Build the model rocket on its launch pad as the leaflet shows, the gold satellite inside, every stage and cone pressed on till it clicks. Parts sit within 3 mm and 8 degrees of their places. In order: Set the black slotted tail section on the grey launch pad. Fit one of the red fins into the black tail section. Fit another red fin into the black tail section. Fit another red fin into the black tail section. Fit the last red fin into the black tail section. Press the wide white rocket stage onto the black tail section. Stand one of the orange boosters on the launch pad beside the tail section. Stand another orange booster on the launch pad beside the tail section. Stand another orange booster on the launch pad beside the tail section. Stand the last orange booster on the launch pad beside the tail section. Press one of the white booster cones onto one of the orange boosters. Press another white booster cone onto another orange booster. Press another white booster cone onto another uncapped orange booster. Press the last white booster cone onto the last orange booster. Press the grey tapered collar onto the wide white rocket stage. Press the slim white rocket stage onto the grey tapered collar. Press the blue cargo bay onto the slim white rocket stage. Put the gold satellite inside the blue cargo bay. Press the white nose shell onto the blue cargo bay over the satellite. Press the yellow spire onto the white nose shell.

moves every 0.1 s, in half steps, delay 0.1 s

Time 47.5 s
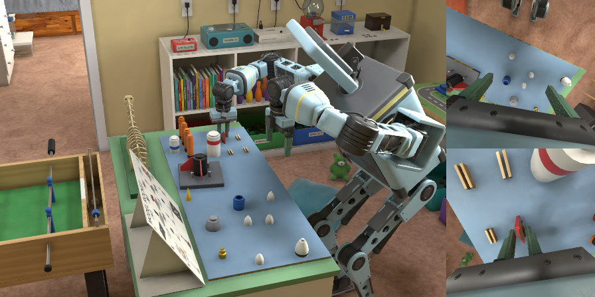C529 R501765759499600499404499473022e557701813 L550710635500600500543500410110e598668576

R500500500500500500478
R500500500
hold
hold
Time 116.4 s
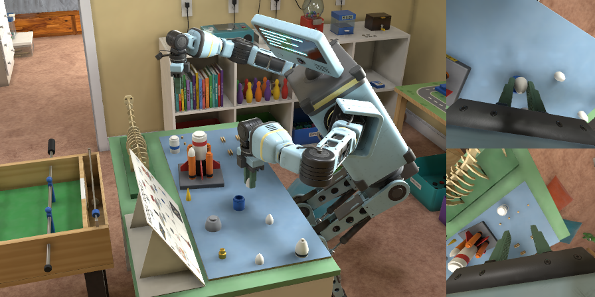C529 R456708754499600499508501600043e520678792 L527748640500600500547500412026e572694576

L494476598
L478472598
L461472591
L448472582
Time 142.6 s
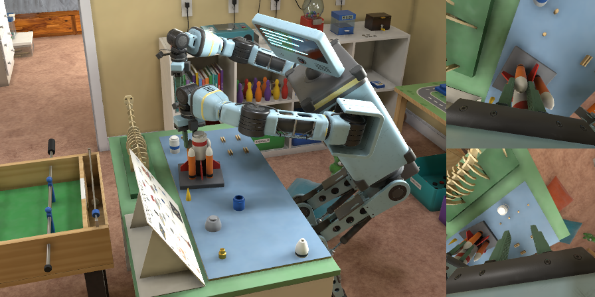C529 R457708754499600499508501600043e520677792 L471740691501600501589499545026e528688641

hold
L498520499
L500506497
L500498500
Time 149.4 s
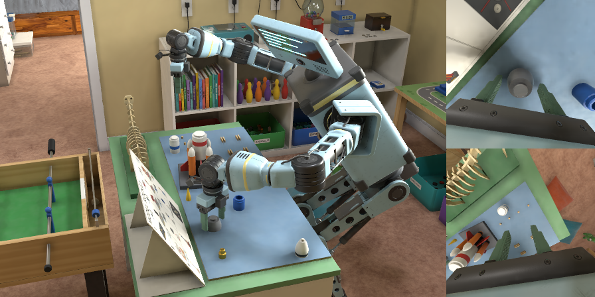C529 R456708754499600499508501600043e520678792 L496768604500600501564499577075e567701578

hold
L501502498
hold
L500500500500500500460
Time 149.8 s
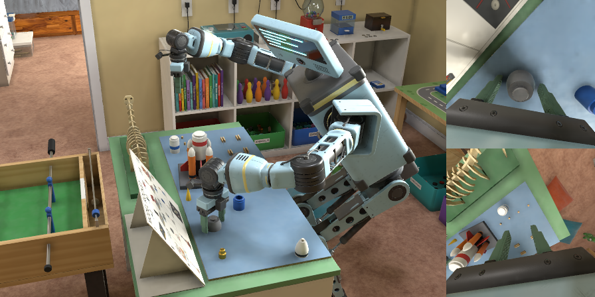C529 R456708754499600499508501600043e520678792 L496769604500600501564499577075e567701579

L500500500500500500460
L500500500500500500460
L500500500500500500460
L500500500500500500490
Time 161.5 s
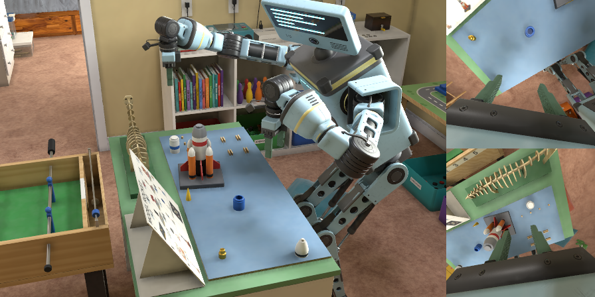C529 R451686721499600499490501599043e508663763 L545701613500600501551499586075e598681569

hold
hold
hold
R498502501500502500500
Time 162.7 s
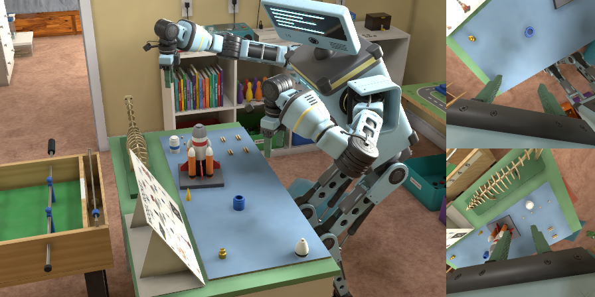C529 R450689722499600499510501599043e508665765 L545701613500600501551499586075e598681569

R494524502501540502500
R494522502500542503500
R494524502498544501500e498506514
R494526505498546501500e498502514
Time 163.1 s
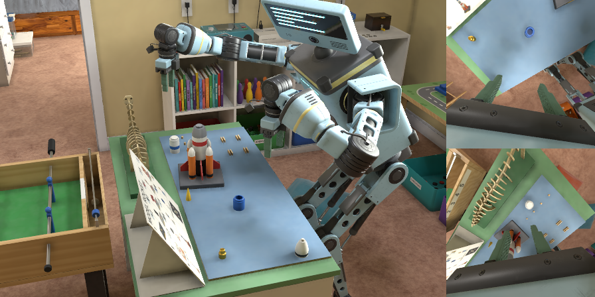C529 R449694723497600499539502592043e507668767 L545701613500600501551499586075e598680569

R493526508498550501500e498506514
R495528507498552501500e498512514
R495534507498554501500e498516514
R497534505498556501500e497514512
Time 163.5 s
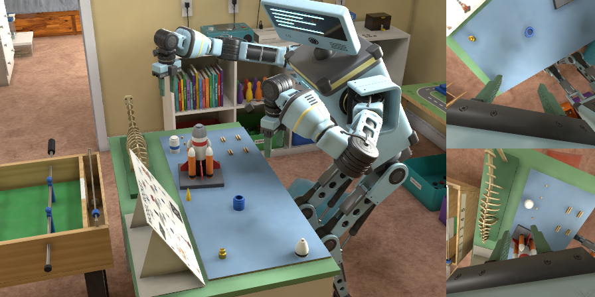C529 R447700724496600499570503571043e507669770 L545701613500600501551499586075e598681569

R497534505498558501500e500510516
R499538506498558501500e498512517
R499534506498558501500e501512517
R501534507497556500500e499516511
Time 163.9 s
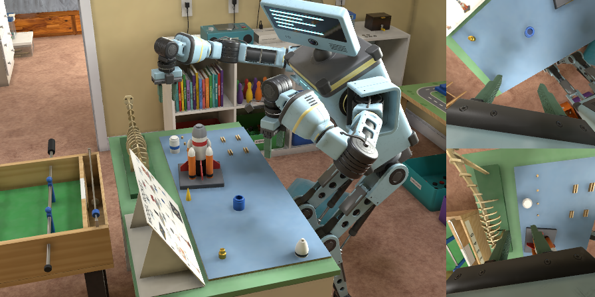C529 R447708725495600500594504535043e507672773 L545702613500600501551499586075e597682569

R502538509497556500500e500518516
R501538507497556500500e501510517
R503540508499556498500e500514513
R503530508497554500500e501514514
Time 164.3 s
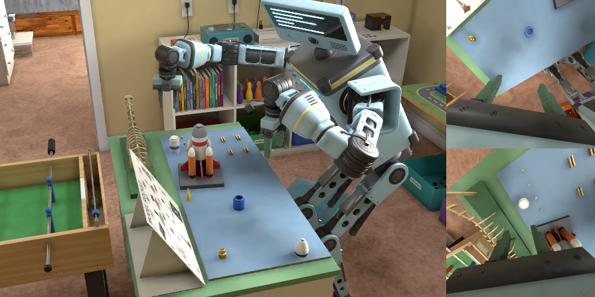C529 R447716727496600500600504493043e507675777 L545702613500600501551499586075e598681569

R505534506497552500500e501512514
R505536506499548498500e502512512
R505532506499546498500e502512512
R505530506499544498500e503508513
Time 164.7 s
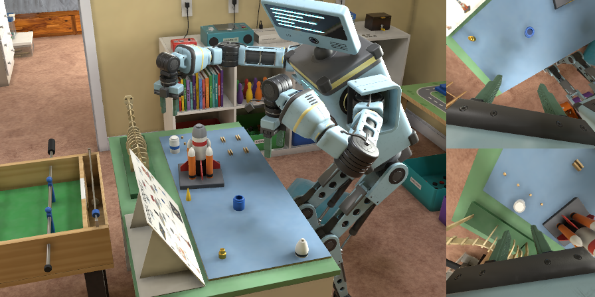C529 R448724728497600499589503455043e507678779 L545701613500600501551499586075e598681569

R508528507499540498500e502506512
R508526507499536498500e502508512
R507522505499532498500e500508510
R507522505499528498500e499508508
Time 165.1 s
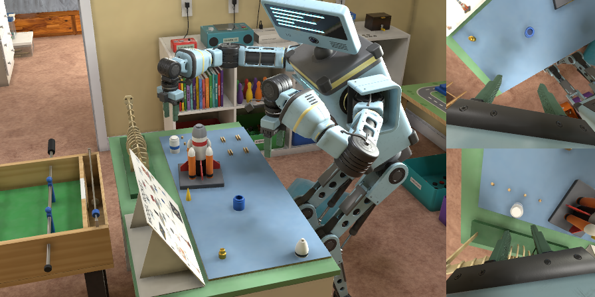C529 R449730729498600499571501430043e507680782 L545701613500600501551499586075e598681569

R502514503499524498500e502504506
R502512503500520500500e501502504
R504512502500516500500
R504508502500510500500
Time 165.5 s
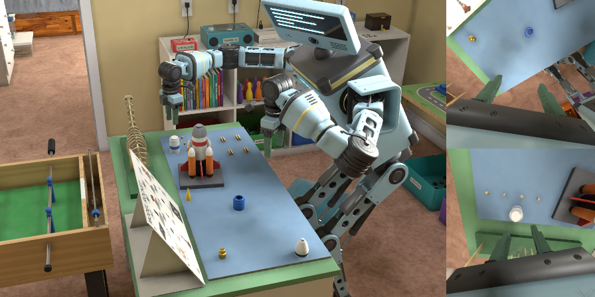C529 R450734730499600499556500417043e507681784 L545701613500600501551499586075e598681569

R501502502500506500500
R500502500
hold
hold
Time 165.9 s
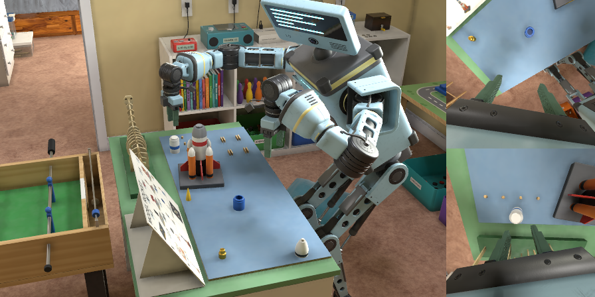C529 R451735731499600499552500414043e508681784 L545701613500600501551499586075e598681569

hold
R501520507499514498500
R498540514499528498500
R499556518502532499500
R500558516502530499517
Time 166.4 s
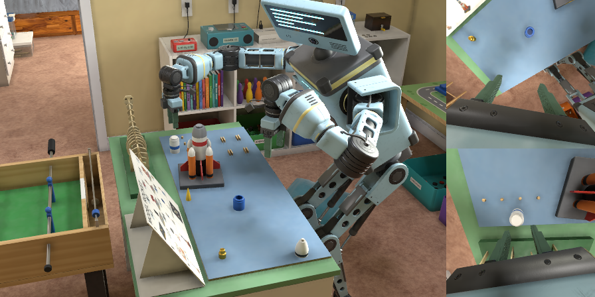C529 R450739732500600498542499409043e508684785 L545701613500600501551499586075e598681569

R500548510500520500500
R501530504500510500500
R500514500
hold
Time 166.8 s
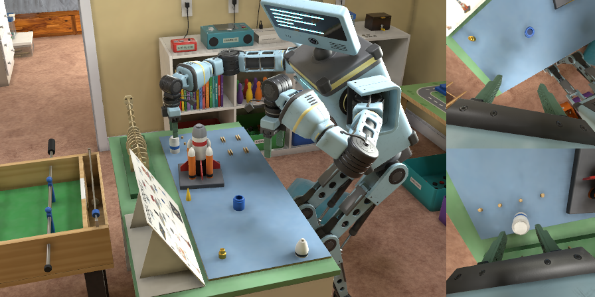C529 R450749734500600499527499404060e508689786 L545701613500600501551499586075e598681569

hold
hold
hold
R500516500
R500534500e503512498
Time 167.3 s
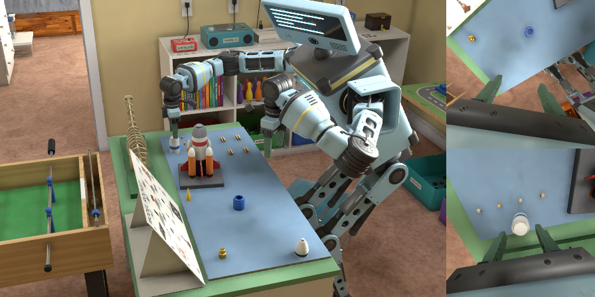C529 R450750734500600499527499404060e508689786 L545701613500600501551499586075e598681569

R500546500e502512496
R497546500498500501500e502518496
R500540500
R500524500
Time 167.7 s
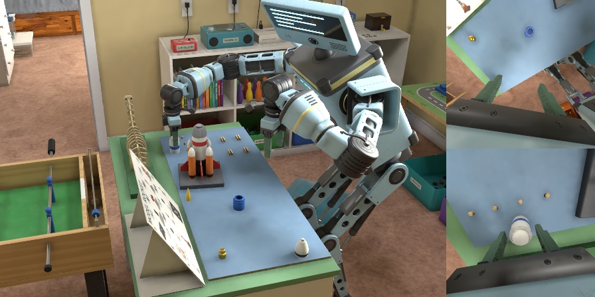C529 R450760734500600499527499404060e508692785 L545701613500600501551499586075e598681569

R500514500
hold
R500502500
R500500500501498502460
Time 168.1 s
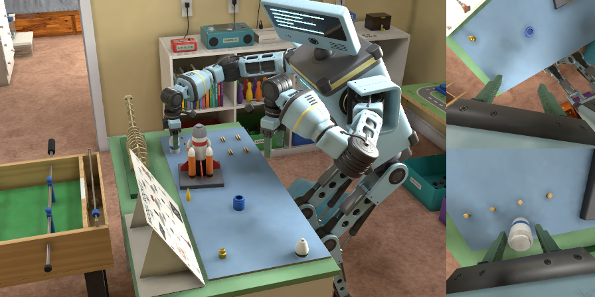C529 R450762734500600498527498404060e509695784 L545701613500600501551499586075e598681569

R500500500501498502460
R500500500500500500460
R500500500500500500460
R500500500500500500490
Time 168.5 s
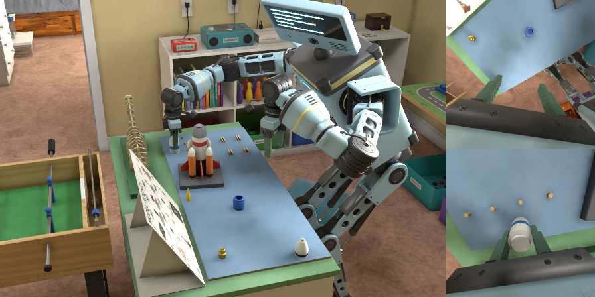C529 R450762734499600499528499404041e509694784 L545701613500600501551499586075e598681569

R500500500500500500490
R500500500500500500490
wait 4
R502478496
R505454491
R514430476
R523418459
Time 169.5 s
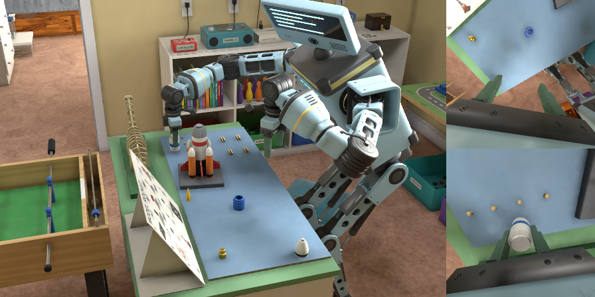C529 R451758733499600499528499404040e509692785 L545701613500600501551499586075e598681569

R529414449e494456489
R530418445e494456479
R534418443e494460474
R534418443499500498500e494462469
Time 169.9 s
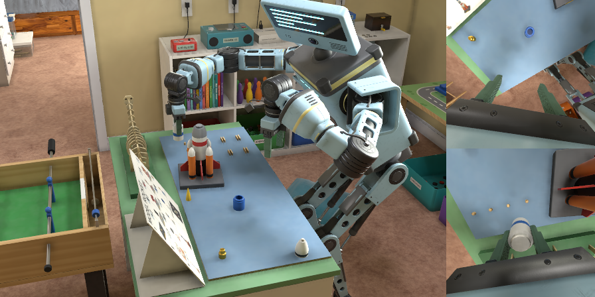C529 R457740723499600499528499404040e507684783 L545701613500600501551499586075e598681569

R534420443e498462471
R532418441
R534416443
R532420444
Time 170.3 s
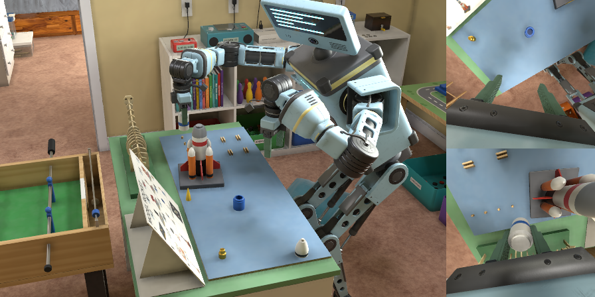C529 R465721711499600499528499404040e507675776 L545701613500600501551499586075e598681569

R532420441
R535424439
R539432436e509460444
R539450433e513462446
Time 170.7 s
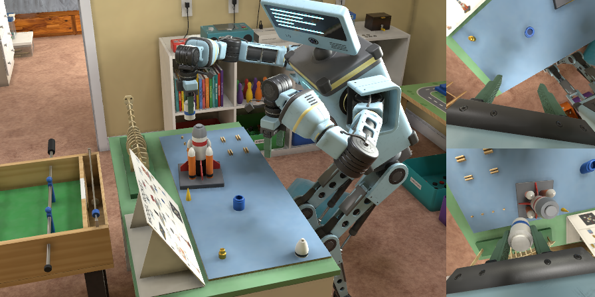C529 R472704698500600499528499404040e508667765 L545701613500600501551499586075e598681569

R535480439
R530508451
R518522471
R507524487
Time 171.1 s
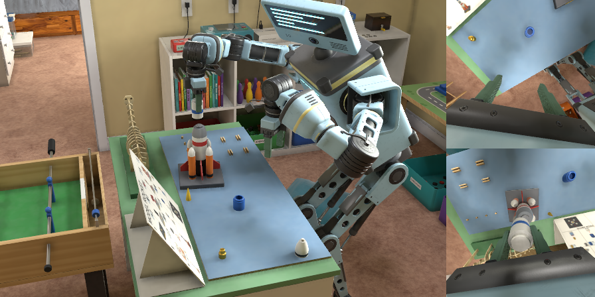C529 R480699685500600499528499404040e510662755 L545701613500600501551499586075e598681569

R502516496
R500506500
hold
hold
hold
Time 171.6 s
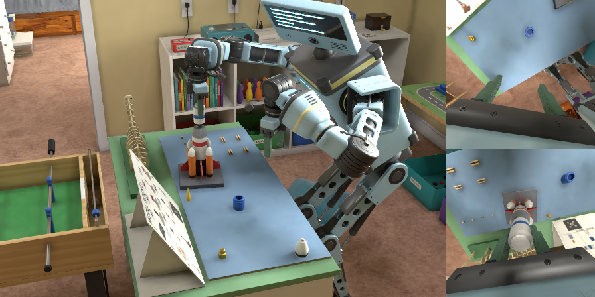C529 R481702683500600499528499404040e509664754 L545701613500600501551499586075e598681569

R498508501
R498516501501500502500
R500518500
R500516500
R500516500
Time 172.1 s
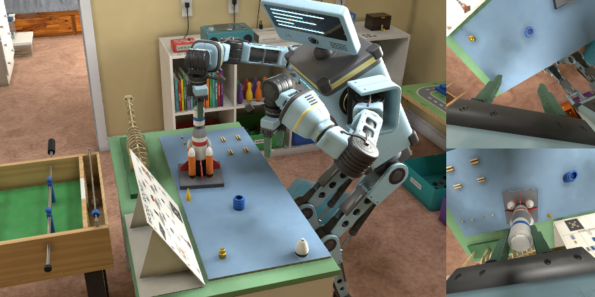C529 R481705683499600499528500404040e509666754 L545701613500600501551499586075e598681569

R500514500
hold
R500502500
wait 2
R500514500
R500524500
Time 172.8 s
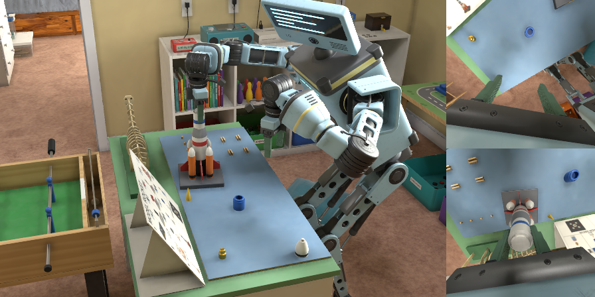C529 R481707683499600499528499404040e509667755 L545701613500600501551499586075e598681569

R500530500
R498536501
R498538501
hold
hold
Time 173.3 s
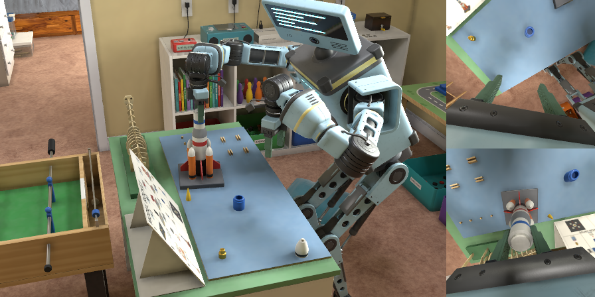C529 R481707683499600499528499404040e509668755 L545701613500600501551499586075e598681569

R497522500
R497508500
R500498500
R500490500
R500488500
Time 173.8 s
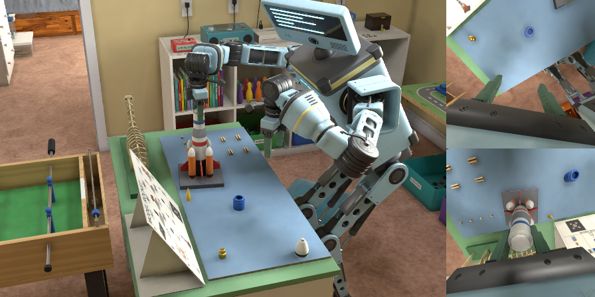C529 R481707683499600499528499404040e509668755 L545701613500600501551499586075e598681569

hold
hold
hold
hold
R501504502
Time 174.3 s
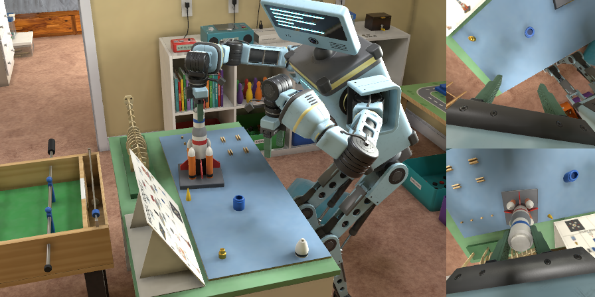C529 R481706683499600499528499404040e509667754 L545701613500600501551499586075e598681569

R501508502500500500519
R500508500
hold
hold
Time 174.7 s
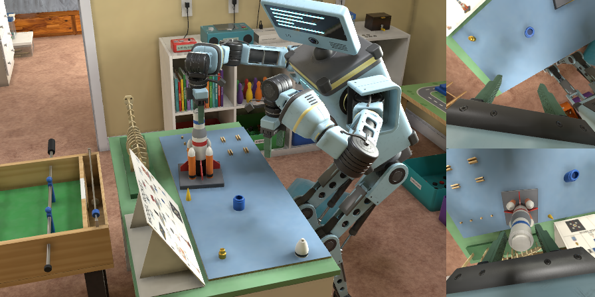C529 R481707683499600499528499404059e509668755 L545701613500600501551499586075e598681569

hold
hold
R500478500e503480498 Le502500499
R500452500
R500432500
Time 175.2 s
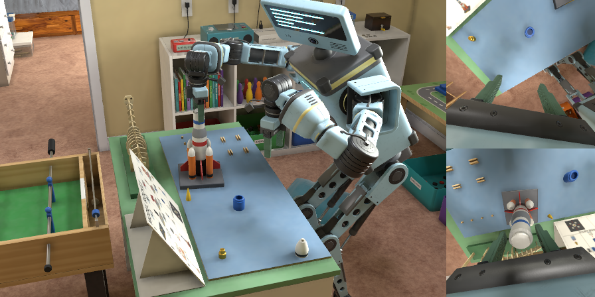C529 R481704683499600499528499404059e509666755 L545701613500600501551499586075e598681569

R502432506
R513450538e503464539
R523474574e497470587
R528496596e496490611
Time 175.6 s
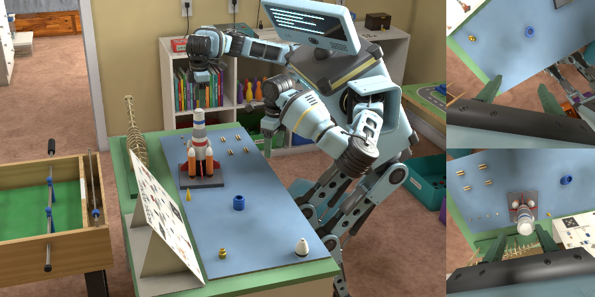C529 R483692689499600499528500404059e510658757 L545701613500600501551499586075e598681569

R530514599
R532524598
R533528596
R532528598
